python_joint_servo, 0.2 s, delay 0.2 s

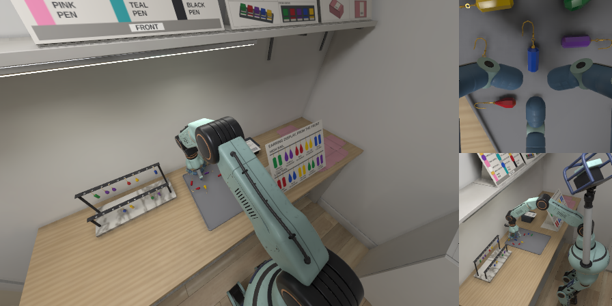R joints -4 52 70 -7 55 135, 591 24 47, -7 -10 -99, -58 -80 12, 24, tips 0 -20 133, 17 10 133, -17 10 133. Torso joints 284. Base. Camera 42 166 739, 61 -38 -70, -53 -85 0
arm.servo_j([-0.077, 0.915, 1.218, -0.123, 0.965, 2.350])
arm.gripper.move(0.024)
arm.move_thumb(0.000, -0.020, 0.133)
arm.move_index(0.017, 0.010, 0.133)
arm.move_middle(-0.017, 0.010, 0.133)
torso.move(0.284)
base.move(0.000, 0.000, 0.000)

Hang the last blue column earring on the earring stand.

arm.servo_j([-0.073, 0.926, 1.210, -0.124, 0.957, 2.345])
